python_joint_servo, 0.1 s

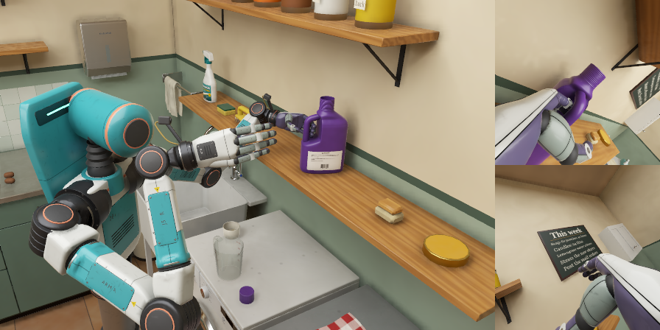R joints 68 16 -22 137 22 -88 100, 436 -13 841, 52 85 -8, 79 -44 43, 93, tips 15 -10 122, 21 103 119, 4 105 123, -13 105 119, -28 101 98. L joints 26 52 44 74 92 -79 37, 472 597 627, 54 -83 -9, -84 -55 0, 48, tips 15 -17 122, 21 -81 123, 4 -78 123, -12 -78 120, -27 -83 106. Torso joints 678. Camera 665 -872 1202, -24 86 -44, 96 27 0
right.servo_j([1.187, 0.278, -0.382, 2.392, 0.382, -1.539, 1.747])
right.gripper.move(0.093)
right.move_thumb(0.015, -0.010, 0.122)
right.move_index(0.021, 0.103, 0.119)
right.move_middle(0.004, 0.105, 0.123)
right.move_ring(-0.013, 0.105, 0.119)
right.move_little(-0.028, 0.101, 0.098)
left.servo_j([0.445, 0.908, 0.768, 1.284, 1.602, -1.384, 0.638])
left.gripper.move(0.048)
left.move_thumb(0.015, -0.017, 0.122)
left.move_index(0.021, -0.081, 0.123)
left.move_middle(0.004, -0.078, 0.123)
left.move_ring(-0.012, -0.078, 0.120)
left.move_little(-0.027, -0.083, 0.106)
torso.move(0.678)

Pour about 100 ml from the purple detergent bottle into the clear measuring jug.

right.servo_j([1.188, 0.279, -0.380, 2.395, 0.384, -1.541, 1.748])
left.servo_j([0.442, 0.906, 0.772, 1.291, 1.603, -1.385, 0.641])
left.gripper.move(0.010)
left.move_thumb(0.020, -0.051, 0.115)
left.move_index(0.021, -0.075, 0.123)
left.move_middle(0.004, -0.060, 0.118)
left.move_ring(-0.013, -0.060, 0.116)
left.move_little(-0.027, -0.076, 0.108)
